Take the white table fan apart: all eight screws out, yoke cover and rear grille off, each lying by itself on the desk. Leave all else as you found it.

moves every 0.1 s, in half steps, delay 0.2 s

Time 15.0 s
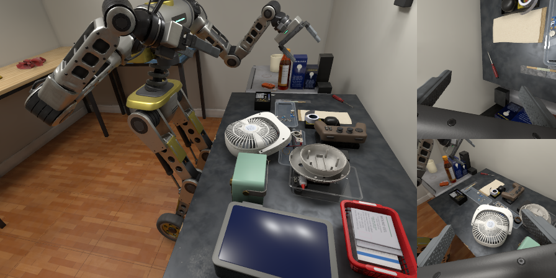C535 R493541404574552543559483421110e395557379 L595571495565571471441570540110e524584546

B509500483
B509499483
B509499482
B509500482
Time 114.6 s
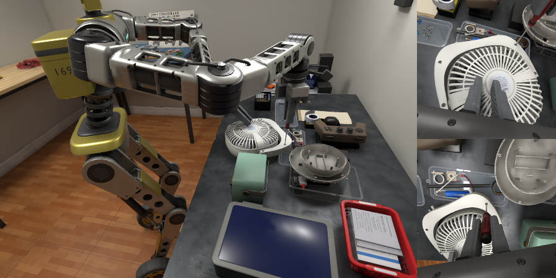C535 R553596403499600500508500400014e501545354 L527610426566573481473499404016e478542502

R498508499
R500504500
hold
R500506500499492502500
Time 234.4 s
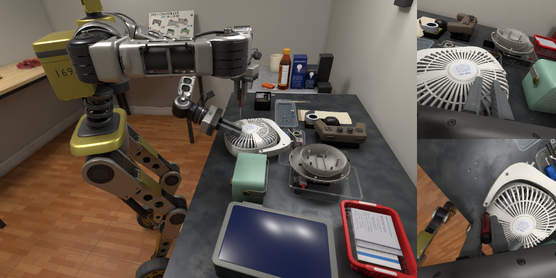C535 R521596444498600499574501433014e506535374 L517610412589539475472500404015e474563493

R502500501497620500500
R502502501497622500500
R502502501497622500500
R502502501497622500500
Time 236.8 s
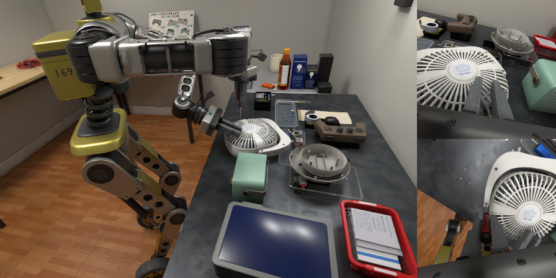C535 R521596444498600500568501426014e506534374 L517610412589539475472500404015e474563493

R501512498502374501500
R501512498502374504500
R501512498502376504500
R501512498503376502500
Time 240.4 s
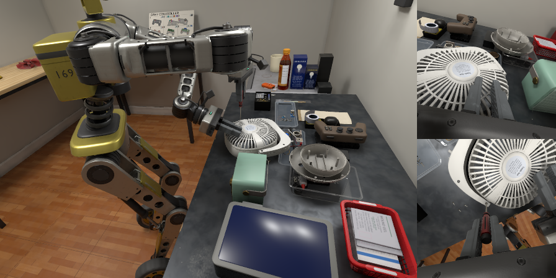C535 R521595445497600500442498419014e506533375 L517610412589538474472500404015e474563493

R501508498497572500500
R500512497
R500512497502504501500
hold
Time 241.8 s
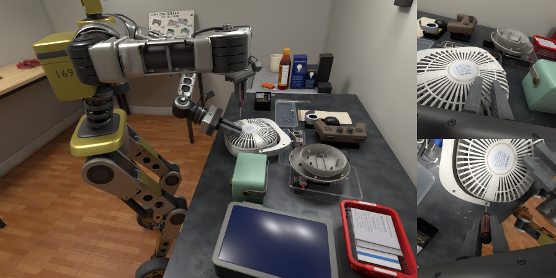C535 R520595445498600500435499424014e506534375 L517610412589538474472500404015e474563493

R501512496500376503500
R501512496502376504500
R501512496503376502500e499500494
R500512497502376501500
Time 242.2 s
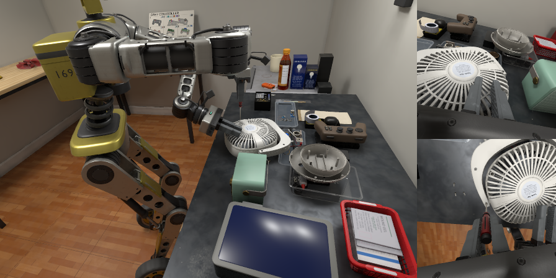C535 R520595445499600499518499402014e506534375 L517610412589538474472500404015e474563493

R501512498500376503500
R501512498500376503500
R501512498502376504500
R501512498503374502500
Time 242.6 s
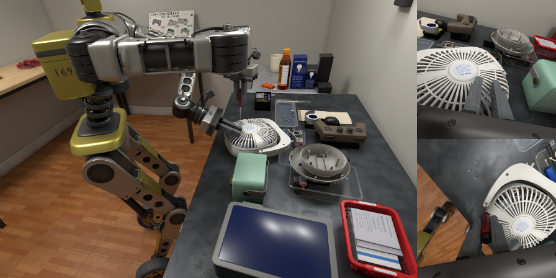C535 R521595444499600499588501453014e506533374 L517610412589538475472500404015e473563493

R501512498503374502500
R501512498503376502500
R500512500500376503500
R500512500500376503500
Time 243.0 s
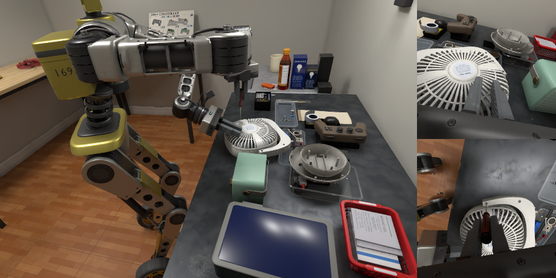C535 R521595444499600500592501540014e506534374 L517610412589538474472500404015e473563493

R500512500502376504500
R500512500502376504500
R500512500502376504500
R500512500500376503500
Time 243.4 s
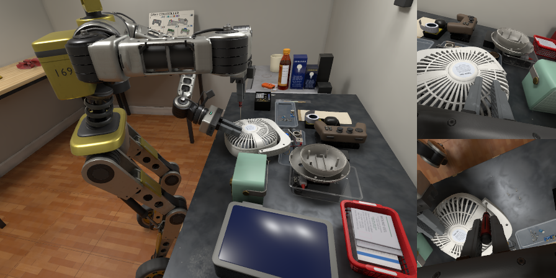C535 R521595445499600500526501596014e506534374 L517610412589538474472500404015e473563493

R498510499502376501500
R500508500502392501500
R502504501500474503500e500494500
R503500500498564503500
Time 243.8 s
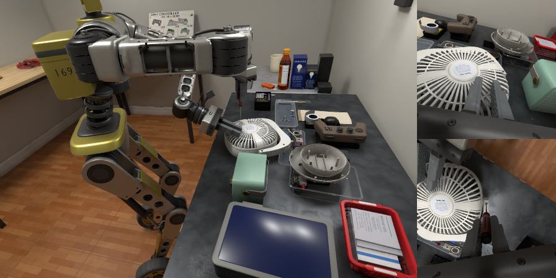C535 R521595445499600500441499581014e506534375 L517610412589538474472500404015e473563493

R503500500497610500500
R501500498497620500500
R501500498497620500500
R501500498497620500500
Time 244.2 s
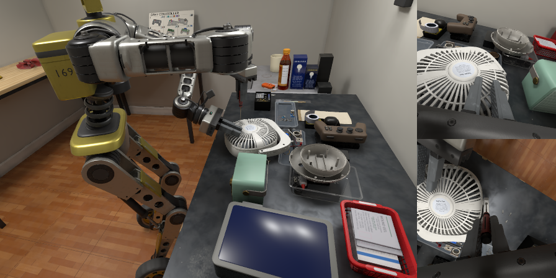C535 R521595445498600499463500593014e506533375 L517610412589538474472500404015e474563493

R501502498498622499500
R501502498498622499500
R501502498497622500500
R503502500497620500500e502492504
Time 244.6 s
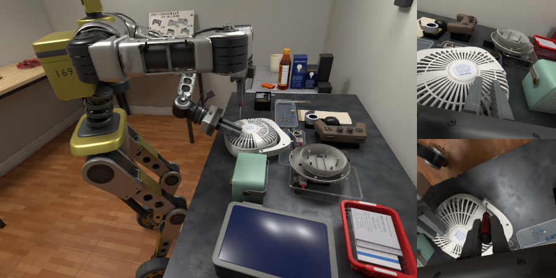C535 R521595445498600499549502587014e506534375 L517610412589538474472500404015e474563493

R500502500497620500500
R500500500497622498500
R500500500497622498500
R500502500497620500500
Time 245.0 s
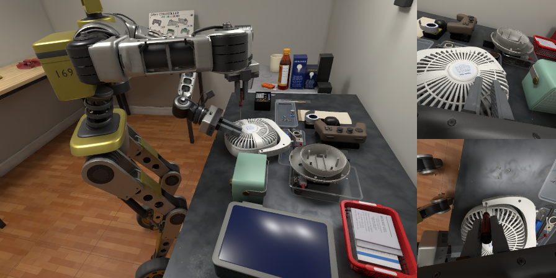C535 R521595444498600499599503516014e506533375 L517610412589538474472500404015e474563493

R500502500497620500500
R502502501497622500500
R502502501497622500500
R502502501497622500500
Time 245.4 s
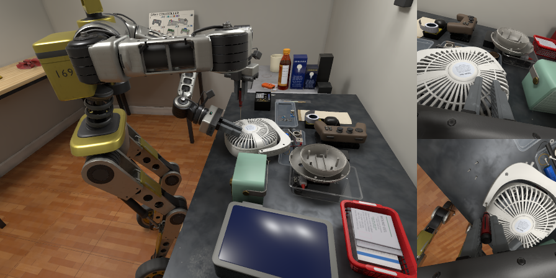C535 R521595444498600499574501433014e506533375 L517610412589538474472500404015e474563493

R502502501498620499500
R500500503497620498500
R502500501496622499500
R502502501497622500500e499492502
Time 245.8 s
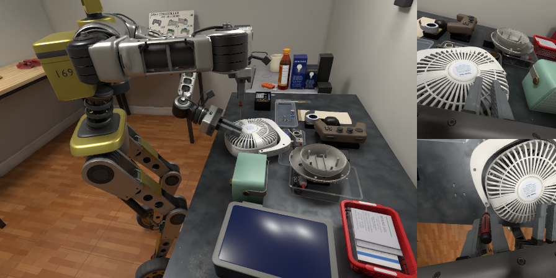C535 R521595445497600499494499400014e506533375 L517610412589538474472500404015e474563493

R503504500497622500500
R503504500497612500500
R501508498498570499500
R500512497500526500500
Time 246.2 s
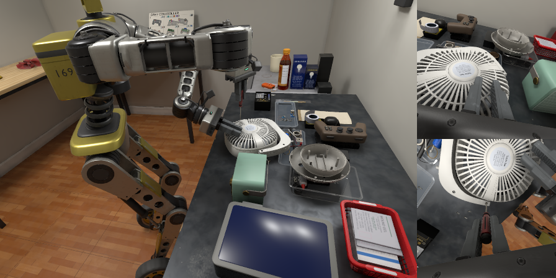C535 R521595445498600499425498434014e507532375 L517610412589538475472500404015e474563493

R500512497
hold
R498512499499500502500
hold
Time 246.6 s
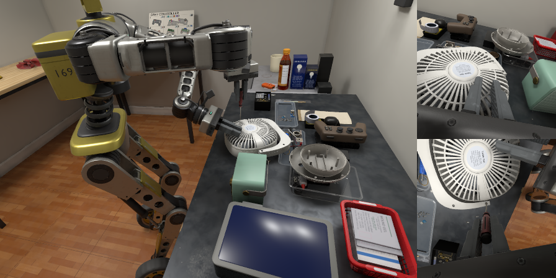C535 R521595445498600500404498471014e506532375 L517610412589538474472500404015e474563493

hold
R500512497500448503500
R500512497500398503500
R500512497500380503500
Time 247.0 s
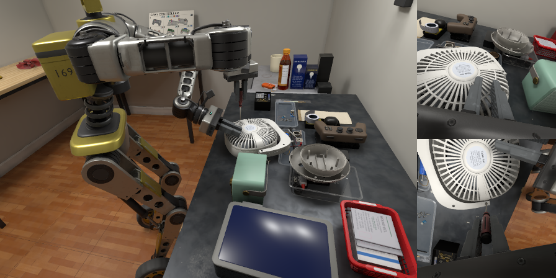C535 R521595445499600500404499472014e506532375 L517610412589538474472500404015e474563493

R500512497500378503500
R500512497502376501500
R498512496502376501500
R501512496503376502500
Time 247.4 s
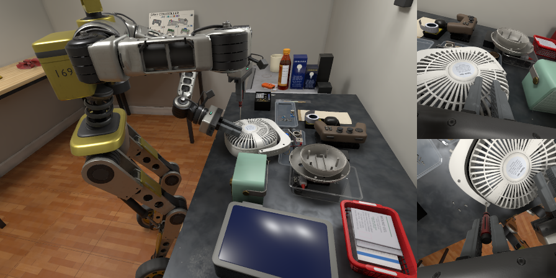C535 R520595445498600499453499412014e506533375 L517610412589538474472500404015e474563493

R501512496502374504500
R500512497500374503500
R500512497502376501500e500500497
R501512498502376501500
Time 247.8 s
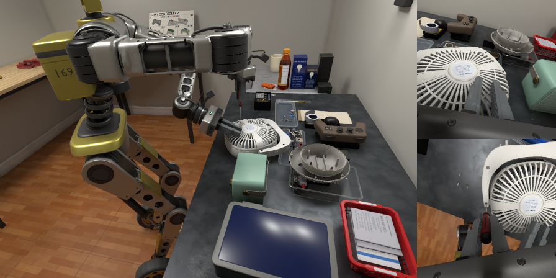C535 R520595444498600500550501413014e506533374 L517610412589538474472500404015e474563493

R501512498502376504500
R501512498500376503500
R501512498503376502500
R501512498503376502500
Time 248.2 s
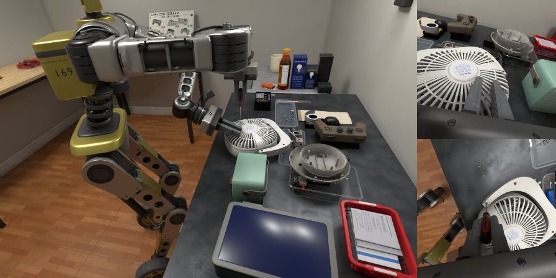C535 R521595444498600499599502484014e506533375 L517610412589538474472500404015e473563493

R501512498503376502500
R500512500502374501500
R500512500500374503500
R500512500500376503500
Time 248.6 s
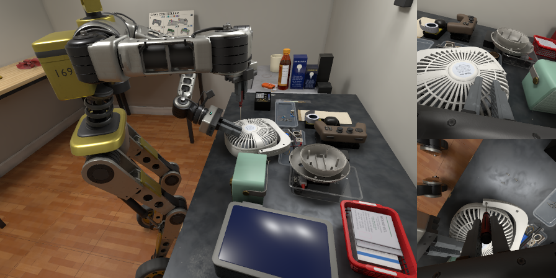C535 R521595444499600500574501567014e506533374 L517610412589538474472500404015e473563493

R500512500502376504500
R500512500502376504500e500498503
R500512500500376503500
R499510502502376501500
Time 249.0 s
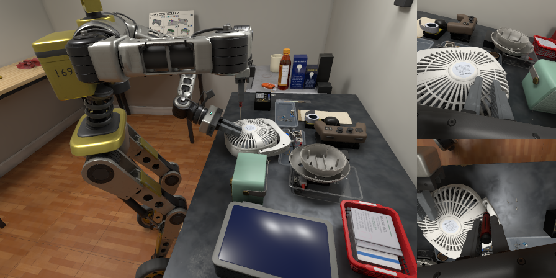C535 R521595445498600500493500600014e506534374 L517610412589538474472500404015e473563493

R500508500502392501500
R500504500500474503500
R503500500499564502500
R503500500497610500500
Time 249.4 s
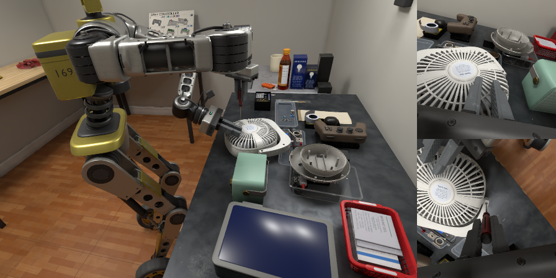C535 R521595445498600500426499567014e506533375 L517610412589538474472500404015e474563493

R503500500497620500500
R503500500497620500500
R501500498497620500500
R501502498498620499500
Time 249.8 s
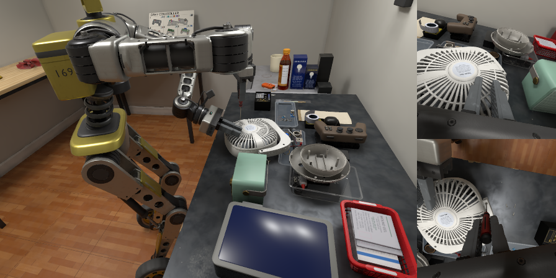C535 R521595445498600499495501600014e506533375 L517610412589538474472500404015e474563493

R501502498498622499500e501492496
R501502498497622500500
R500500500497622500500
R500502500497620500500
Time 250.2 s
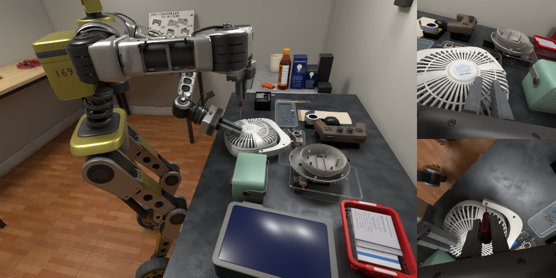C535 R521595444498600500575502566014e506533375 L517610412589538474472500404015e474563493

R500502500497620500500
R500502500496622499500
R500502500496622499500
R500502500498620499500
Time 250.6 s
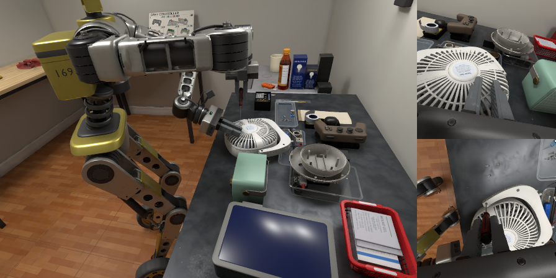C535 R521595444497600499598502483014e506532375 L517610412589538474472500404015e474563493

R500502500498620499500
R502502501497622500500e499490504
R502502501497622500500
R502500501497622500500
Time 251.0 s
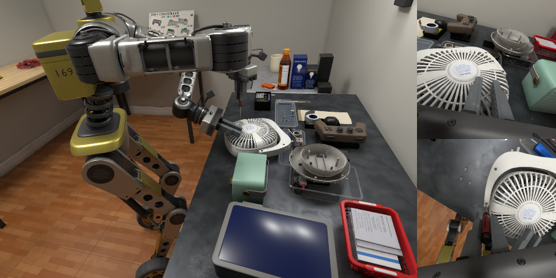C535 R521595445498600499548501412014e506532375 L517610412589538474472500404015e474563493

R502500501497620500500
R503500502497620500500
R502502501496622499500
R503504500496622499500
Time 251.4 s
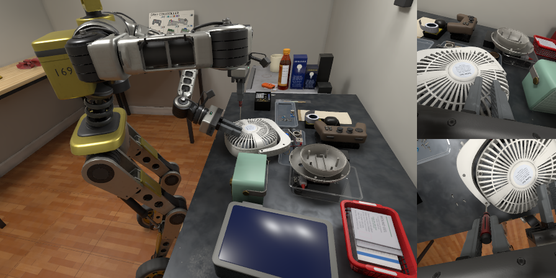C535 R521595445497600500462498408014e506531375 L517610412589538474472500404015e473563493

R503506500497612500500
R501508498500572500500
R498512499
R498512499499504502500
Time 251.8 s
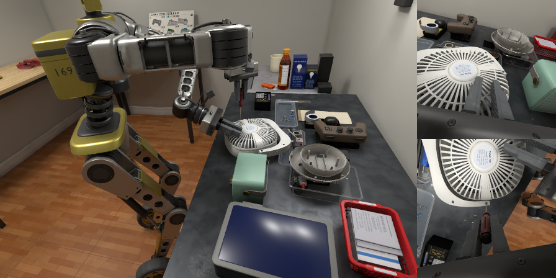C535 R521595445497600500406497466014e507531376 L517610412589538474472500404015e473563493

hold
hold
hold
R500512497500450503500
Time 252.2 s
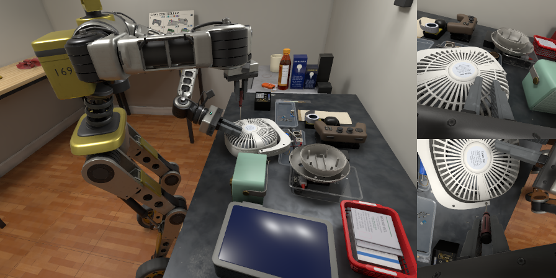C535 R521595445498600499404498471014e507531375 L517610412589538474472500404015e473563493

R498512496502400501500
R498512496503378502500
R498512496502376504500
R500512497500376503500
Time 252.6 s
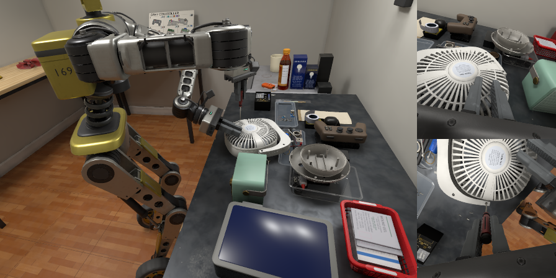C535 R520595445499600500427499432014e506531375 L517610412589538474472500404015e473563493

R500512497502376501500
R500512497502376501500
R500512497502376501500
R500512497502376501500e501500498
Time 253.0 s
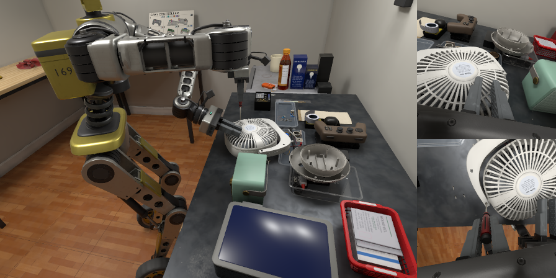C535 R520595445498600500507500400014e506532375 L517610412589538474472500404015e473563493

R502512497502376504500
R502512497502374504500
R501512498502374501500
R501512498502376501500
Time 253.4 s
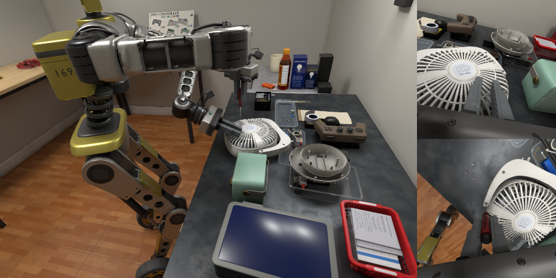C535 R521595444498600499582501443014e506532375 L517610412589538474472500404015e473563493

R501512498503376502500
R501512498503376502500
R500512500502376501500
R500512500502376501500
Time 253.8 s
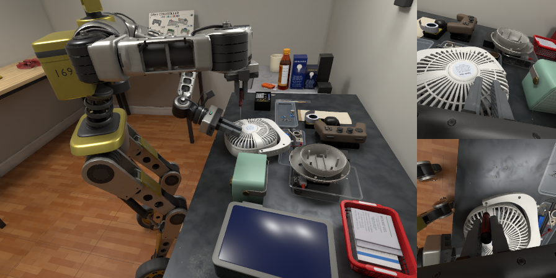C535 R521595444499600500596501529014e506532374 L517610412589538474472500404015e473563493

R500512500500376503500
R500512500502376504500
R500512500502374504500e500500500
R500512500502374504500
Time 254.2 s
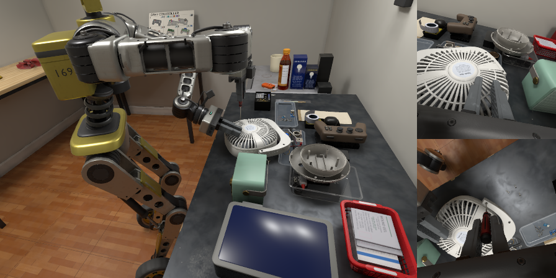C535 R521595445499600500537501593014e506533374 L517610412589538474472500404015e473563493

R500512500502376501500
R499510502502376501500
R500508500502392501500
R502504501500476503500
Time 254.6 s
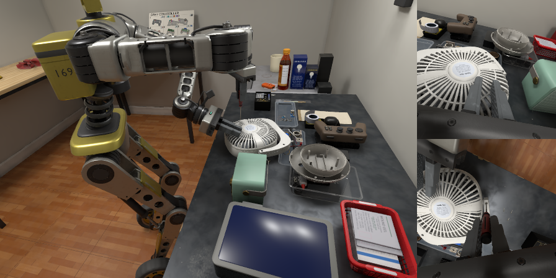C535 R521595445499600500451499587014e506533375 L517610412589538474472500404015e473563493

R503500500499564502500
R503500500497608500500
R503500500497620500500
R501500498497622500500
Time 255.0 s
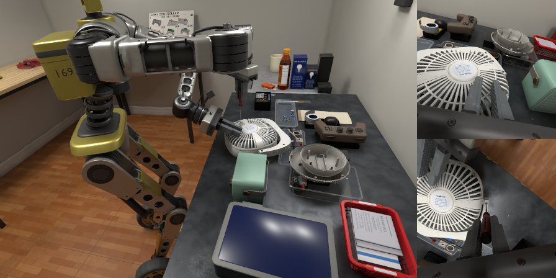C535 R521595445498600500452499588014e506533375 L517610412589538474472500404015e474563493

R501502498497620500500e501494498
R501502498498620499500
R501502498498622499500
R501502498497622500500
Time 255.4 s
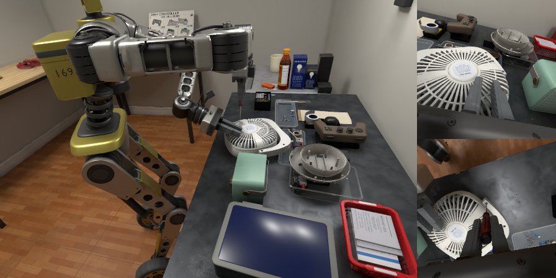C535 R521595445498600499539501592014e506533375 L517610412589538474472500404015e474563493

R500502500497622500500
R500502500497622500500
R500502500497620500500e499494502
R500502500497620500500
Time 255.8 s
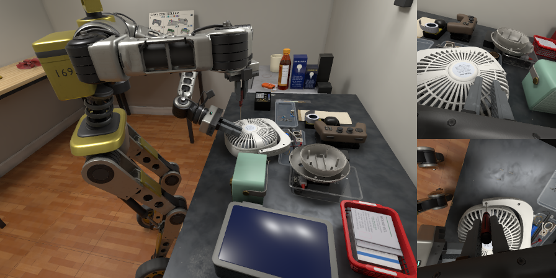C535 R521595444498600499596502527014e506532375 L517610412589538474472500404015e474563493

R500500500496620499500
R500500500497622498500
R502502501498622499500
R502502501497622500500
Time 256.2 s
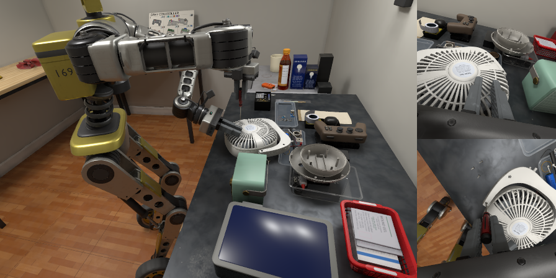C535 R521595444498600499587502452014e506531375 L517610412589538474472500404015e474563493

R502502501497622500500e500494503
R502500501497620500500
R502500501497620500500
R502502501497622500500
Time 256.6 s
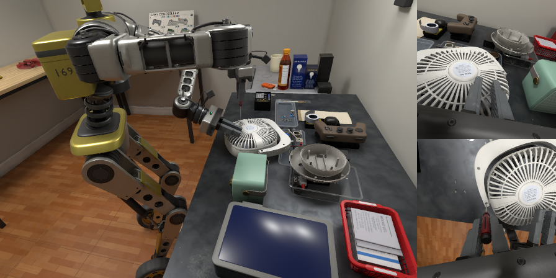C535 R521595445498600499505499400014e507531375 L517610412589539475472500404015e473563493

R502502501496622499500
R502504501496620499500e499490502
R503506500497612500500
R501508498500572500500
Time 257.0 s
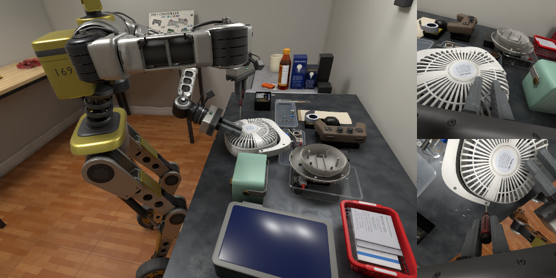C535 R521595445497600499425497434014e507530375 L517610412589538474472500404015e473563493

R500512497500528500500
R498512499
hold
hold
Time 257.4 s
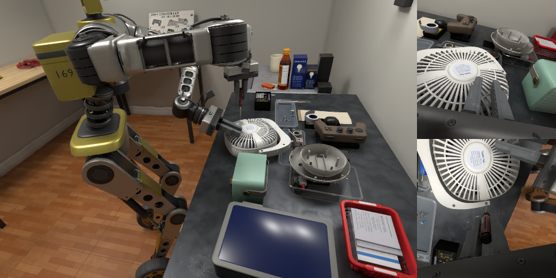C535 R521595445498600500404498472014e506529375 L517610412589538474472500404015e474563493

R500512497500448503500
R500512497500398503500
R498512496500380503500
R498512496502378504500
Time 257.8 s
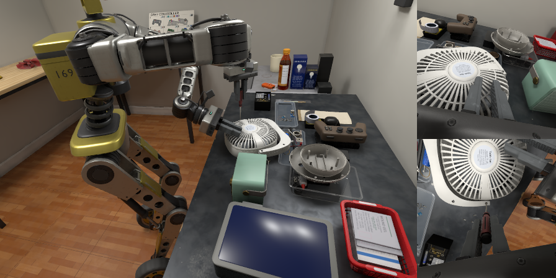C535 R521595445498600500414498449014e506529375 L517610412589538474472500404015e474563493

R500512497502376504500
R500512497502376501500
R500512497502376501500
R501512496503376502500
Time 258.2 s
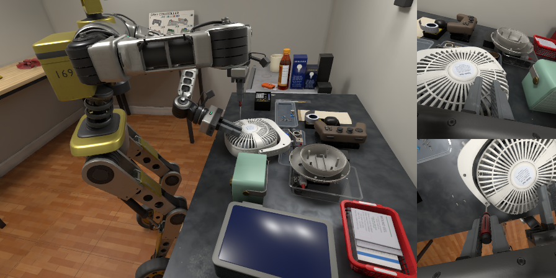C535 R520595445498600499485499401014e506531375 L517610412589538474472500404015e474563493

R502510497502374504500e500500497
R501508498500392503500
R502504501499476502500
R502500501499564502500
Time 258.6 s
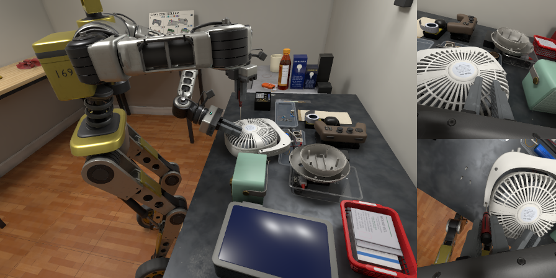C535 R521595444498600499567501426014e506531375 L517610412589539475472500404015e474563493

R502500501499608502500
R502500501497620500500
R502500501496622499500
R502502501496620499500
